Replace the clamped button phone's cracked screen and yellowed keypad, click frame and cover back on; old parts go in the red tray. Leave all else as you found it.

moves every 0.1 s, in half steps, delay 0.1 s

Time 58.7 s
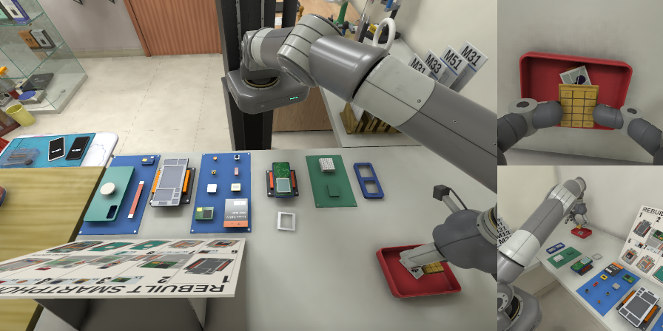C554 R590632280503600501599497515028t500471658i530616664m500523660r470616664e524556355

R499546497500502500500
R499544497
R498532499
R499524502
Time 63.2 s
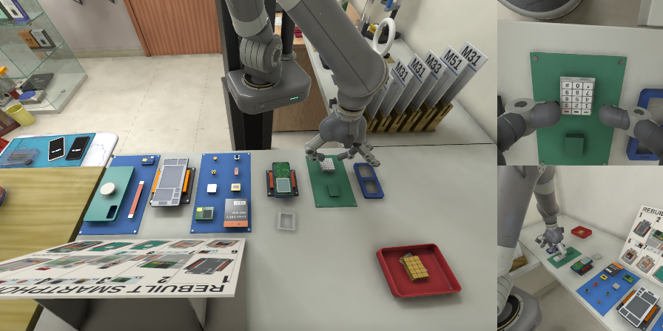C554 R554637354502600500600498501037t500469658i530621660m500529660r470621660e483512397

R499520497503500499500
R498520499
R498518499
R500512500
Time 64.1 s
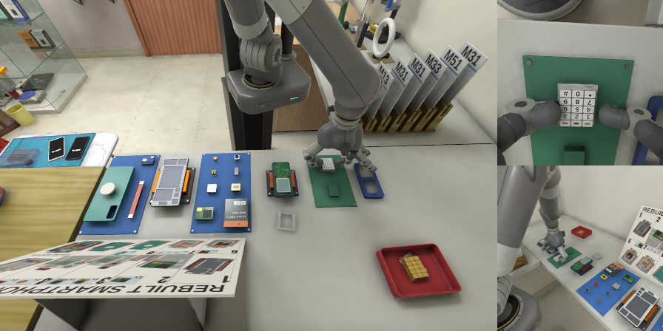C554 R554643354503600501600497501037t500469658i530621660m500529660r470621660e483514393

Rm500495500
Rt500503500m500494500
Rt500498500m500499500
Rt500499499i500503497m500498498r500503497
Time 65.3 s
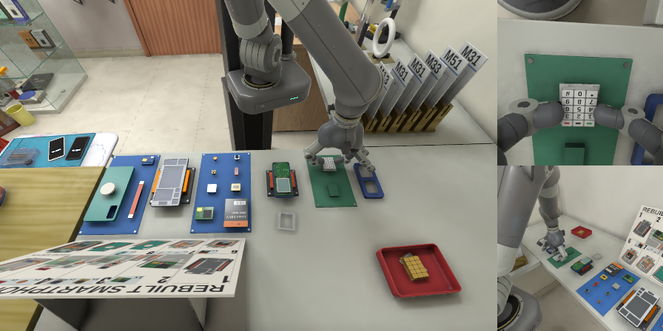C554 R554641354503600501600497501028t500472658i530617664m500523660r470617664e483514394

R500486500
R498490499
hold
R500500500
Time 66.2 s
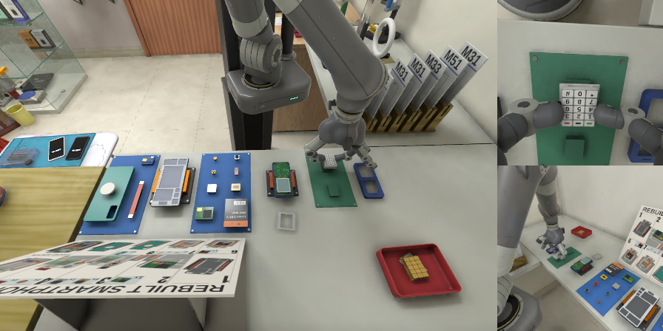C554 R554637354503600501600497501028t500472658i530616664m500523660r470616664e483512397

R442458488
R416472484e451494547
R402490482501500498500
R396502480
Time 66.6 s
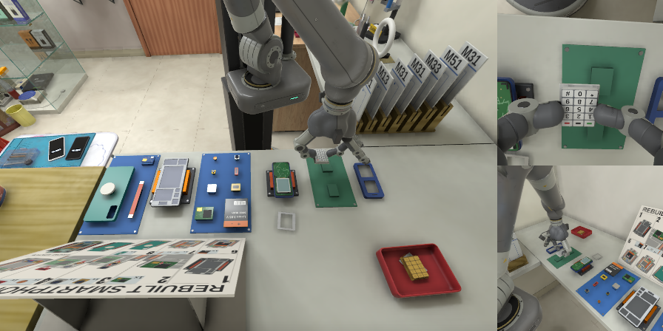C554 R542630352503600500600497501028t500472658i530616664m500523660r470616664e476510407

R398506481503500499500
R418514484
R440524489
R470528494
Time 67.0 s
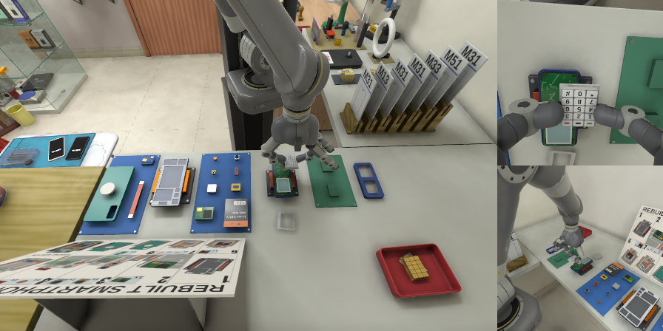C554 R521631348506600502600494501028t500472658i530616664m500523660r470616664e464512413

R492524499
R500514500
hold
hold
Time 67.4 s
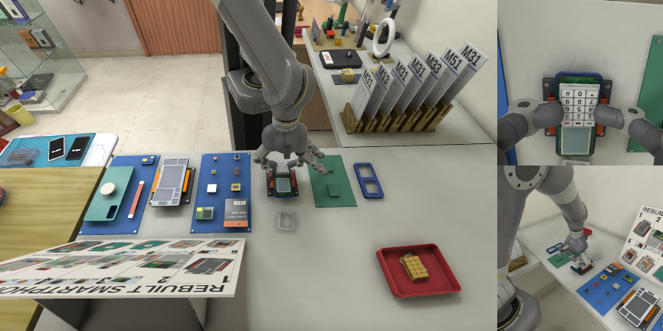C554 R517636347505600502600495501028t500472658i530616664m500523660r470616664e462513411

R500502500497502501500
R499506502496502500500
R499506502
R500506500
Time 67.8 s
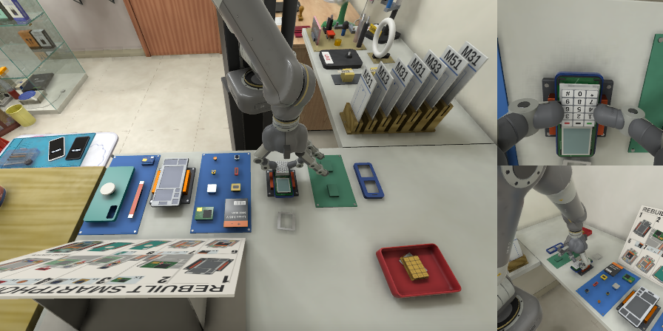C554 R517637347504600500600496501028t500472658i530616664m500523660r470616664e463513412

R500508500
R500508500
hold
R500502500
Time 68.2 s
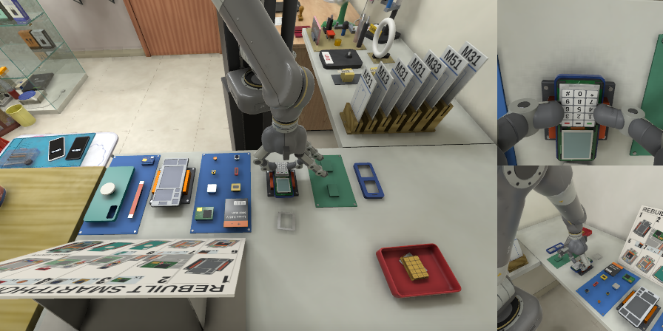C554 R517638347504600500600496501028t500472658i530616664m500524660r470616664e463513411

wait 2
R500500500t500501500i500502499m500498499r500502499
Rt500499500i500501500m500499500r500501500
Rt500498500m500502500
Rt500497500m500503500
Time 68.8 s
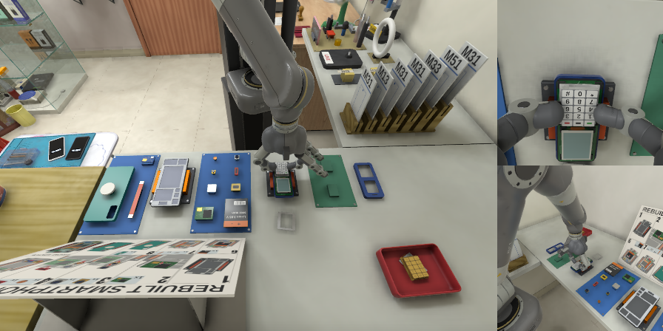C554 R517638347505600500600495501028t500472658i530617663m500523660r470617663e463513411

Rt500496500i500499501m500505500r500499501
Rt500498500i500503498r500503498
R500498500i500505495m500503500r500506495
R500496500i500506495
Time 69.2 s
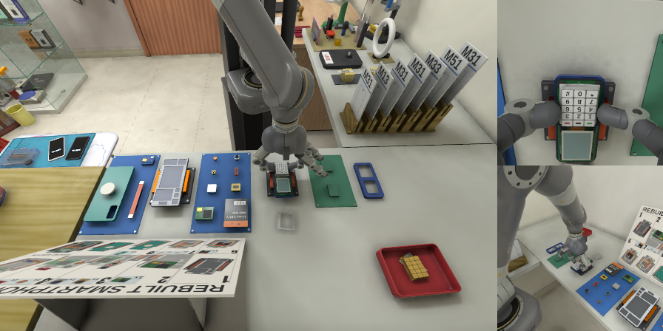C554 R517638347505600500600495501036t500469658i530617664m500528660r470617664e463513411

R500486500r500505495
R500474496t500497500m500503499r500504496
R500464468500502500500t500495500i500505496m500506499
R502462436500504500500m500505500r500503497
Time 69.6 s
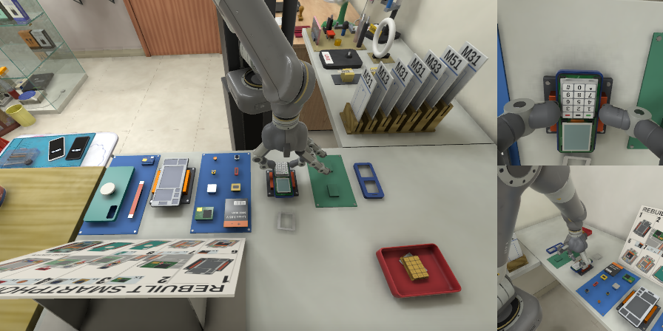C554 R517634346505600500600495500039t500468658i530622660m500530660r470620661e463512413

R503476411502508501500
R502492397502510501500r500503497e500534420
R503502391499510502500r500503497e500542414
R501510395499510502500r500503497
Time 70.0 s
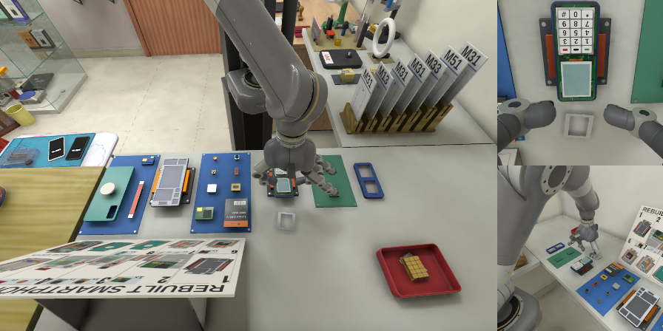C554 R517630326504600501600496494047t500464658i530623659m500534660r470618663e464517401

R504530415500508500500r500503497
R503550439497506501500
R500548468497504501500
R499534491
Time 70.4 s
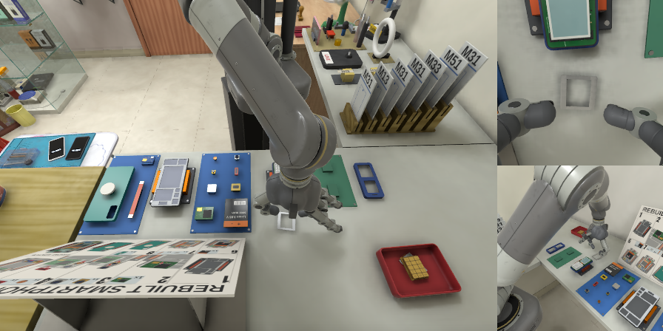C554 R518637309504600501599497488047t500464658i530623659m500534660r470616665e465527384

R499518502
Rr500506495
R500500500
hold
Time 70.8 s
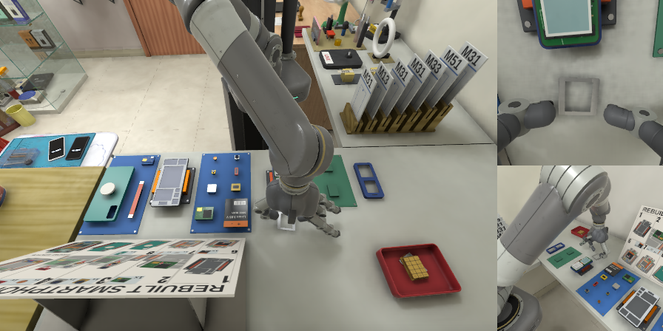C554 R518641309504600500599496488047t500464658i530623659m500534660r470617664e465529382

R500500500r500505496
R501508503r500505496
R501516503498500499500r500505496
R501522503r500504496
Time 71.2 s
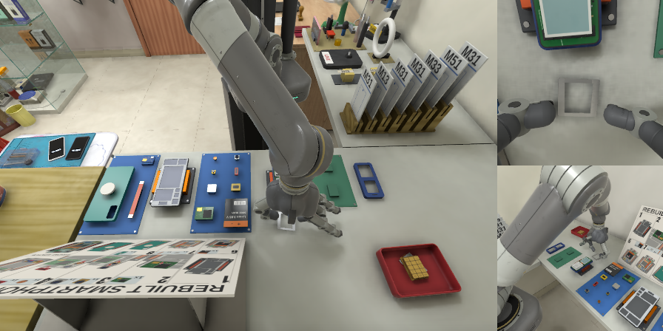C554 R518642309504600500599496488047t500464658i530623659m500534660r470621660e465529382

R501522503
R502516501499500502500
R500512500
Re493508497
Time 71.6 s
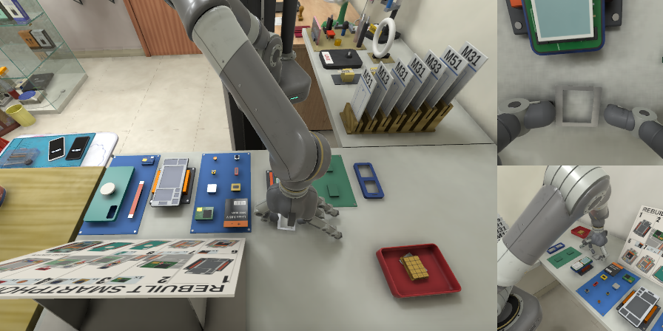C554 R518646309503600499599497488047t500464658i530623659m500534660r470624657e465530380

hold
hold
Rt500503500m500496500
R500500500t500504500m500495500
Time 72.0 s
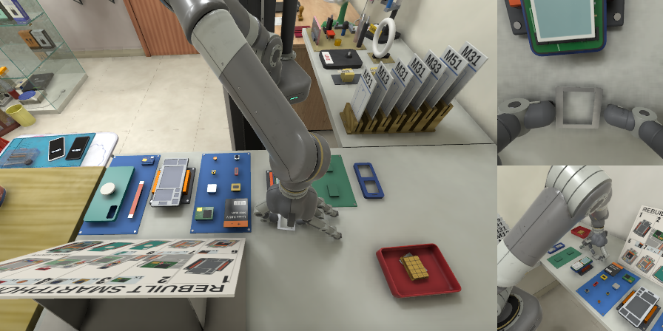C554 R518647309503600499599497488047t500464658i530623659m500534660r470624657e464531380

Rm500495500
Rt500506500m500495500
Rt500506500m500495500
Rt500501500m500498499r500499501
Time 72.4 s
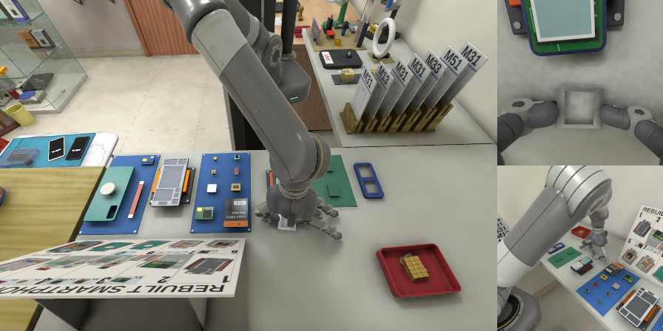C554 R518647309503600499599497488039t500467658i530623659m500530661r470624657e464531380

Ri500499500r500496504
Ri500498501r500494505
R500498500t500501499i500498501r500494505
R500496500i500501499r500497502
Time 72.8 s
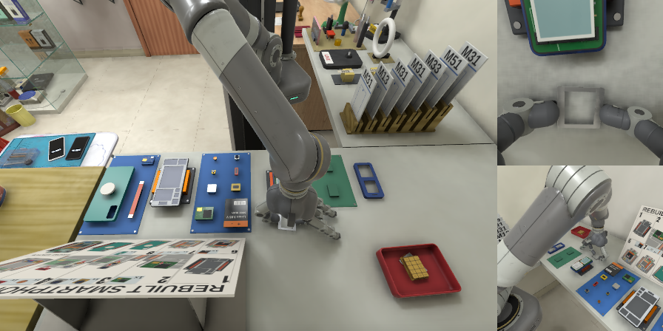C554 R518647309503600499599497488039t500467658i530618663m500529660r470620661e464531380

R500492500r500497502
R500490500
R500488500
R500486500
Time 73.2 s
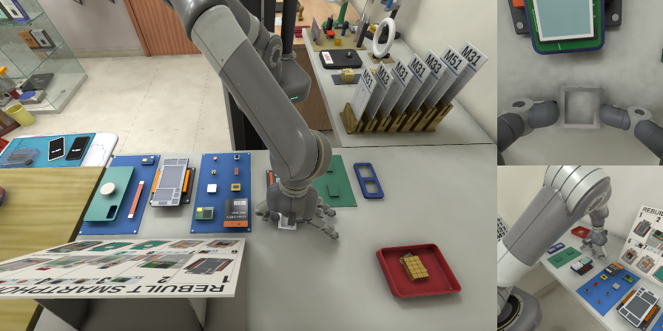C554 R518645309503600499599497488039t500467658i530616665m500529660r470617663e464531381

R500486500
R500490500
hold
hold
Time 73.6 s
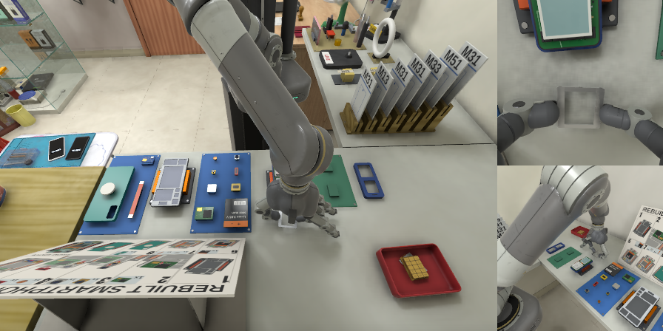C554 R518642309503600499599497488039t500467658i530616665m500529660r470616664e465529382

hold
R500486500
R500470504
R500448522498496499500
R499438545498490499500
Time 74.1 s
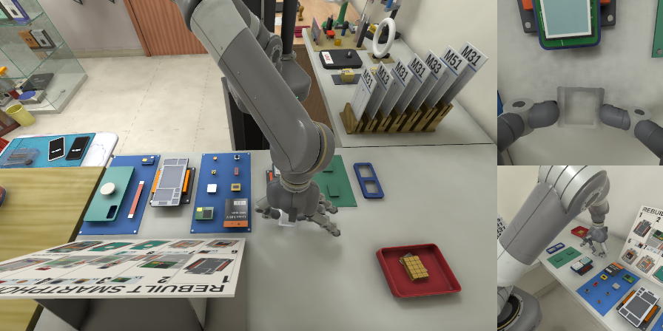C554 R518639309503600499599497488039t500467658i530616665m500529660r470616664e465528383

R495454576497486501500
R494484595499486502500e493458577
R495510587500488500500e490474558
R496526563500492500500e492486536
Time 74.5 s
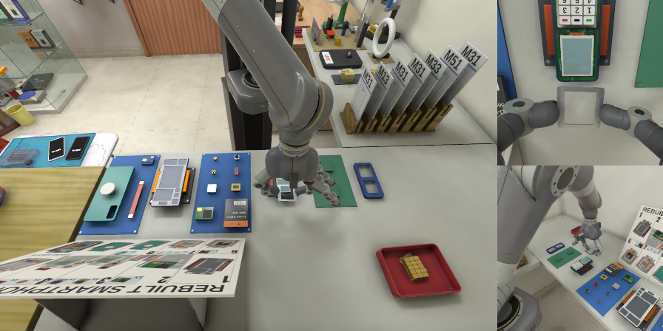C554 R517630324503600497600497497039t500467658i530616665m500529660r470616664e465517399

R499530534
R499526513
R499514502
R500504500
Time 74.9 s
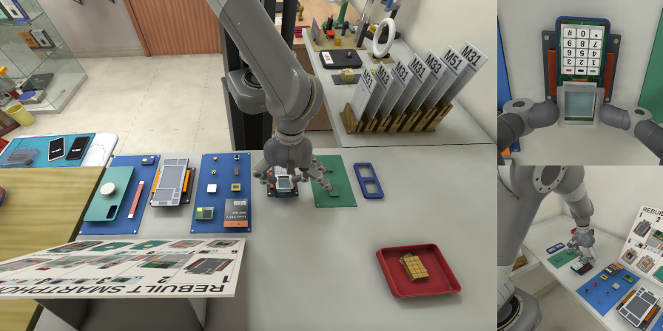C554 R517636333503600497600497501039t500467658i530616665m500529660r470616664e464516403

R502500501500498500500
hold
hold
R498504499501500498500
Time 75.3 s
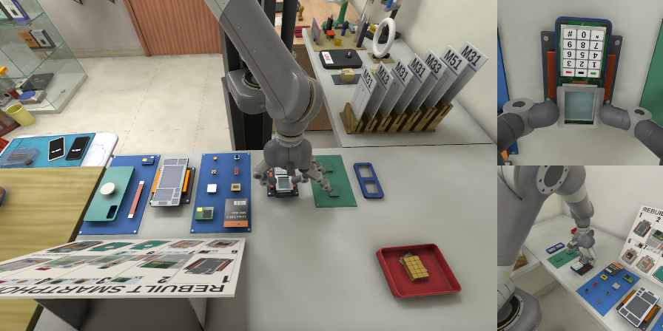C554 R517636333503600497600497502039t500467658i530616665m500529660r470616664e464516403

R498510499503500499500
R498512499503500497500
R500512500
R500506500
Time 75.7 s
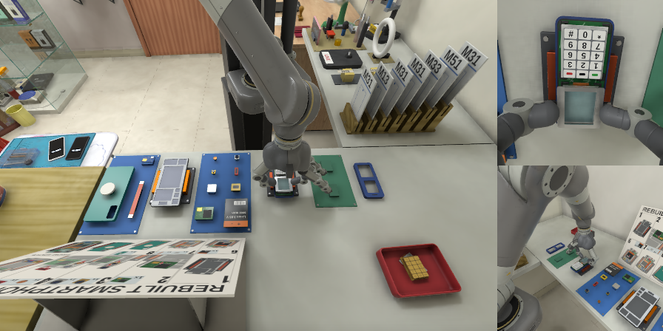C554 R517638333504600499600496502039t500467658i530616665m500529660r470616664e462518401

hold
hold
hold
Ri500502499m500499500
R500498500t500499500i500501500m500499500
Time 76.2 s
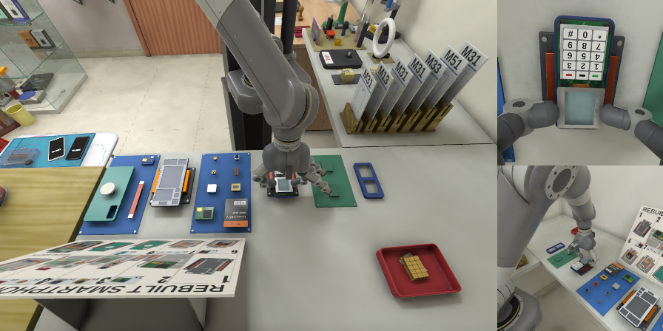C554 R517639333505600499600495502039t500467658i530616665m500530660r470616664e462518401

Rt500498500m500502500
Rt500497500m500503500
Rt500496500i500502499m500505500r500502498
Ri500506495r500505496
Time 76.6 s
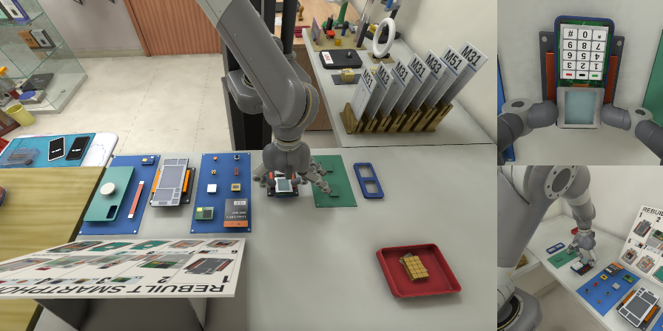C554 R517638333505600499600495502041t500466658i530616665m500531660r470616664e462518401

Rt500498500i500507494r500507495
Ri500506494r500506496
R500494500i500504496r500503497
R500488500502500501500r500501499
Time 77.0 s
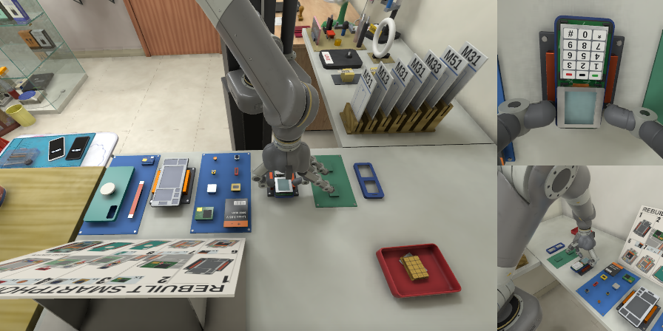C554 R517638333505600499600495502048t500464658i530622660m500534660r470623658e462518401

R502488501502502505500r500502498
R503490499501502509500t500503500i500501499m500496500r500503497
R503492499500500506500t500504500m500495500
R502496501r500503497
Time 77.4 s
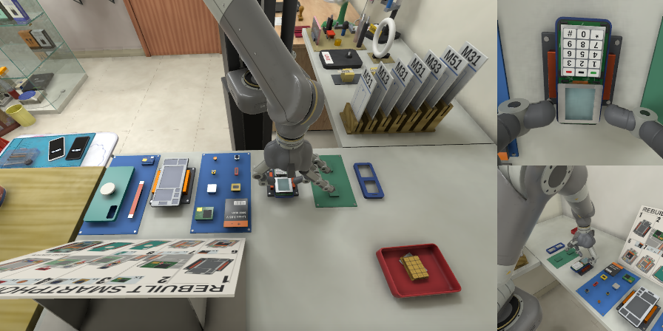C554 R517636333501600500600499501047t500464658i530624657m500534660r470622660e465516401

Rt500503500m500495500
R500504500m500499500
R500506500t500502499i500497503m500499499r500502498
R500508500t500501500i500501500m500499500r500504496
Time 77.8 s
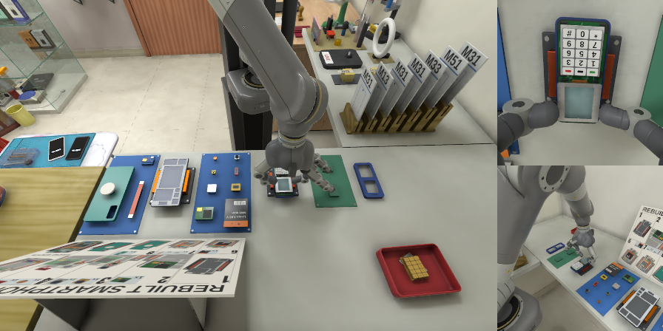C554 R517636333500600499600500501038t500467658i530624657m500528660r470621660e465516401

R500508500i500498502m500498500r500503498
R502510501i500497503m500498500r500502498
R500510500t500503500i500501499m500498500r500504496
R500512500t500501500i500500499r500502498
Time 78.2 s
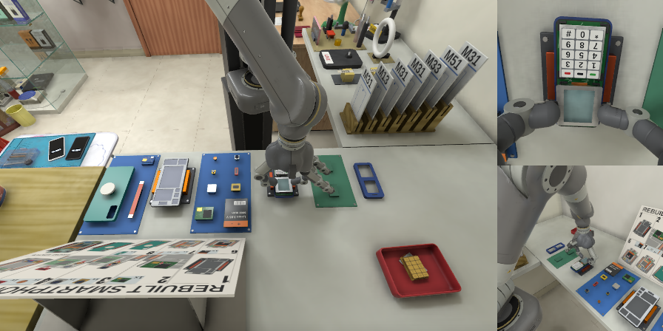C554 R517638333500600499600500501036t500468658i530623659m500527660r470622660e465517400

R500516500t500501500i500499500m500499500r500499501
R498518499r500497503
R498522499i500502498r500496504
R498524499i500503497
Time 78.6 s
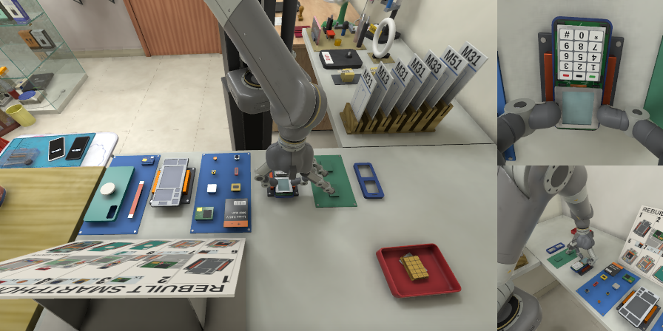C554 R517639333500600499600500501034t500469656i530618663m500527658r470622659e465517399

R498526499r500499500
R500528500
hold
hold
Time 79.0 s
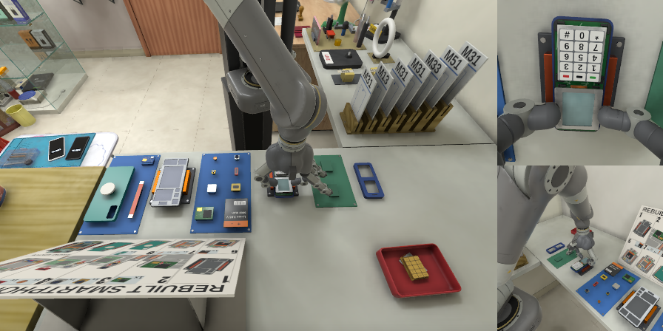C554 R517639333500600499600500501035t500469655i530615665m500527656r470617664e465517398

R498520499
R498510499
R498496499
R498482499
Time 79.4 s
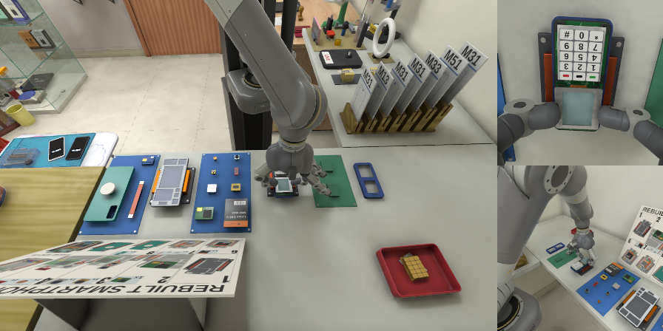C554 R517639333500600499600500501034t500469656i530615665m500527658r470615665e466517399

R500476500m500500501
R499480502i500512490m500502501r500512490
R500490500
Ri500510491r500510491
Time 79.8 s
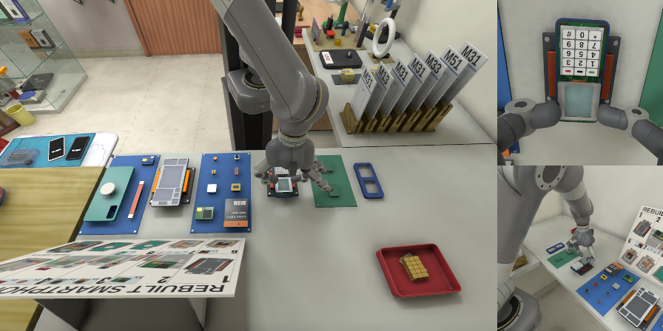C554 R517635333500600499600500501034t500469658i530619662m500527660r470619662e466515402

Ri500504496r500504496
Rm500501500
R500498500r500503497
R504488501i500504496e497500501
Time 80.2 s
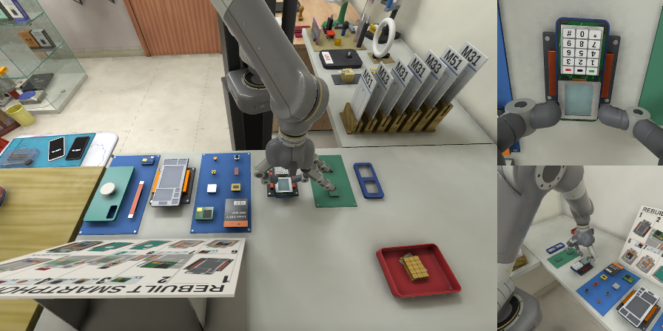C554 R517635333500600499600500501036t500469658i530622659m500528660r470622660e466515402

R512478503t500496500m500504500
R541478506t500492503m500508502
R574482508i500504496
R594490512m500505502
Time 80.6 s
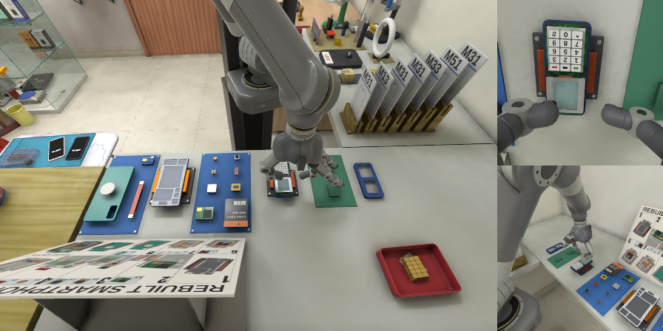C554 R524630334500600499600500501045t500465659i530622659m500533661r470623659e468514402

R602496513501500498500i500503497
R604500514e539512457
R604502514i500503497e539514455
R604500514501500496500
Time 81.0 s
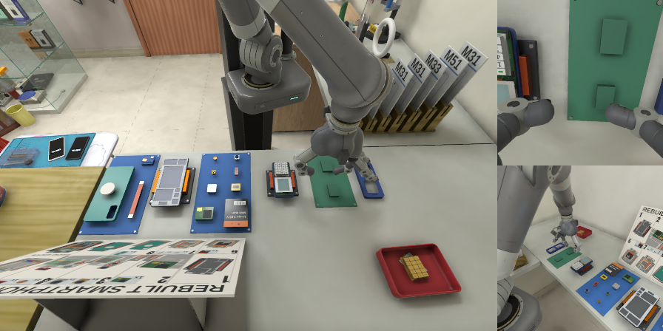C554 R547630337501600500600499501051t500462660i530621660m500536662r470623659e477515395

R606500515
R605502512
R602506513499498497500i500503497
R585524513500500496500
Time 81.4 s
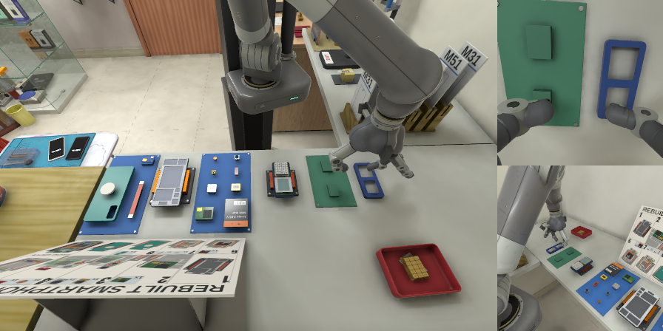C554 R570630340502600501600498501052t500461661i530621660m500536662r470623659e489518385

R563542508e537530457
R533542503i500503497e520526467
R511532500e507516483
R499516502e499506493
